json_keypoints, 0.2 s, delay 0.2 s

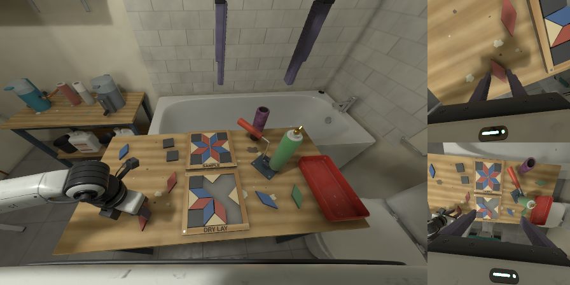R 432 -84 430, 0 0 -100, 0 -100 0, 128. L 275 249 40, 0 1 -100, -22 -98 -1, 46. Base. Head 0 50. Camera 147 0 564, 64 0 -77, 0 -100 0
{"right": {"points": [432.4, -84.1, 549.5, 432.3, -10.1, 429.6, 432.3, -158.1, 429.5]}, "left": {"points": [274.3, 248.2, 160.4, 267.2, 216.5, 40.2, 281.9, 281.2, 40.6]}, "base": [0.0, 0.0, 0.000], "head": [-0.002, 0.872]}

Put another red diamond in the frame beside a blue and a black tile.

{"right": {"points": [432.4, -83.8, 549.6, 432.4, -9.8, 429.6, 432.4, -157.8, 429.6]}, "left": {"points": [274.3, 247.5, 143.8, 266.7, 215.3, 23.8, 282.4, 279.8, 23.9]}, "head": [-0.001, 0.870]}
